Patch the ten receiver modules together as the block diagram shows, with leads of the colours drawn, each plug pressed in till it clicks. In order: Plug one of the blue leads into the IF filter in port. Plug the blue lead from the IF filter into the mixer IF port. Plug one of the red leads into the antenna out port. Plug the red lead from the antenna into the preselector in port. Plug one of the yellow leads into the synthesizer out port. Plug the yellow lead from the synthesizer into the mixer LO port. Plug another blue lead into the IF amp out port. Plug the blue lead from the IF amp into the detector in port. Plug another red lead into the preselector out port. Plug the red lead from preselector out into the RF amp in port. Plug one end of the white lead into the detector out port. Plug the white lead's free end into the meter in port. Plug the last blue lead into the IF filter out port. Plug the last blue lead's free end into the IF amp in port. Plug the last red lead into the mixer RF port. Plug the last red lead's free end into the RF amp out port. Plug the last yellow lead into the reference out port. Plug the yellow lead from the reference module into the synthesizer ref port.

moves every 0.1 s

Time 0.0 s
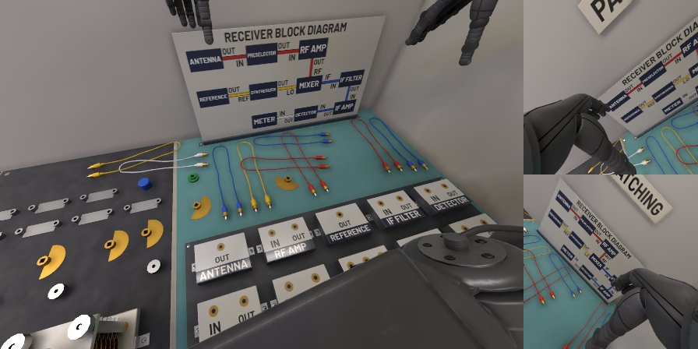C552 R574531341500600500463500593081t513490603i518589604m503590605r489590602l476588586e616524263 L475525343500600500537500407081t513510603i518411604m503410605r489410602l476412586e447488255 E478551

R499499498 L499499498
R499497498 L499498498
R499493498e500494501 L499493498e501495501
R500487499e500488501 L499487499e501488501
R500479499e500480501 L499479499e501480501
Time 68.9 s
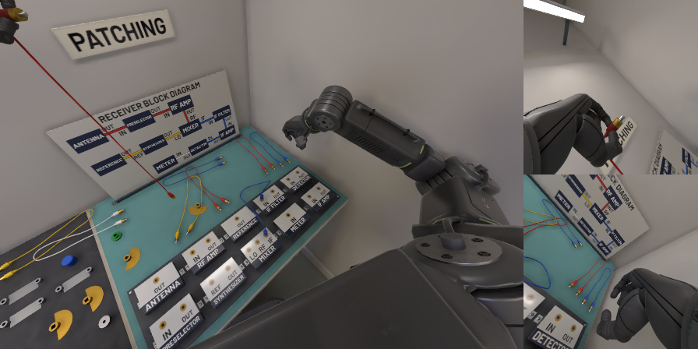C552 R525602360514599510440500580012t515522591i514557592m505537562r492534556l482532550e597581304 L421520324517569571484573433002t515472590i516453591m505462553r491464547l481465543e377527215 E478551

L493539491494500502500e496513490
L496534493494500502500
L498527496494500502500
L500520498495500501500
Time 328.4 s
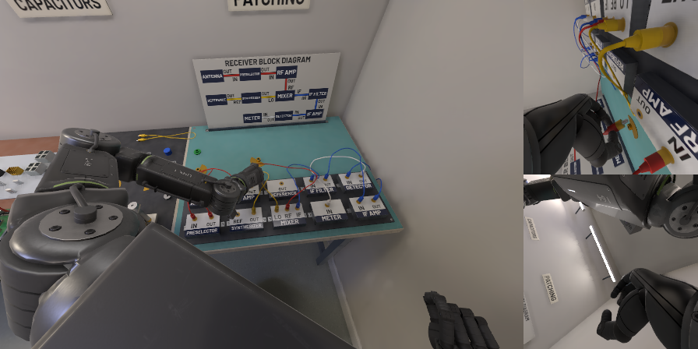C554 R568591257506492599458409495012t514522590i514557591m505536563r492534555l482533550e537605154 L490632347476557579404500471001t515471590i516453591m506462553r491464547l482464543e410576316 E529553

L502514501
L501510499
L500507498
L499505497
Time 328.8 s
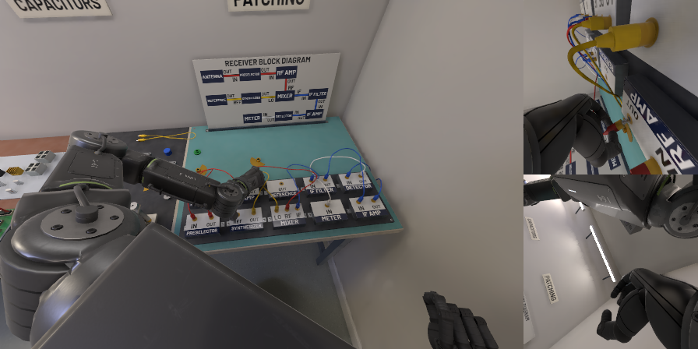C554 R568591257506492599458409495012t514522590i514557591m505536563r492534555l482533550e537606154 L490637348476557579404500471001t515471590i516453591m506462553r491464547l482464543e411578316 E529553

L499504497
L499504497
L499503498
L499502496
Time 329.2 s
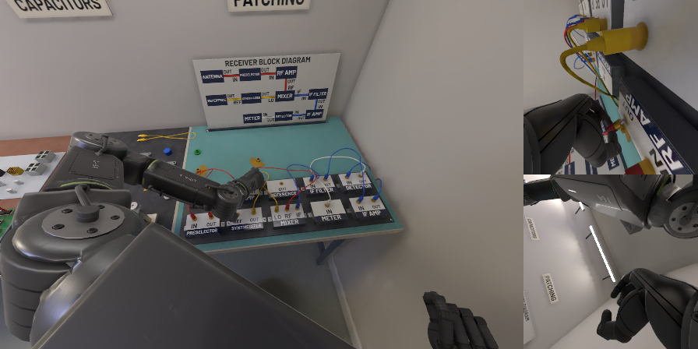C554 R568591257506492599458409495012t514522590i514557591m505536563r492534555l482533550e537606154 L490638347476557579404500471001t514471589i515453591m506462553r491464547l482464543e411578316 E529553

L499500493
L500500491
L500500490
L500500490
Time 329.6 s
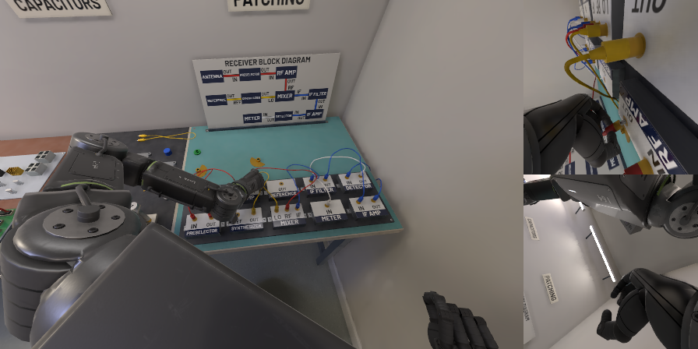C554 R568591257506492599458409495012t514522590i514557591m505536563r492534555l482533550e537606154 L490638345476557579404500471001t513471589i515453591m506462553r491464547l482464543e411579316 E529553

L500500490
L500501490
L499502491
Lt503487494i503514492
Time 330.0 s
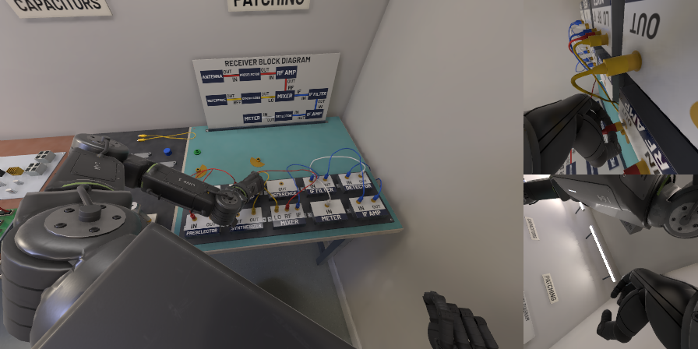C554 R568591257506492599458409495012t514522590i514557591m505536563r492534555l482533550e537606154 L490638343476557579404500471001t514471590i515453591m506462553r491464547l482464543e411580315 E529553

L499501496
hold
hold
Lt502486493i503515491
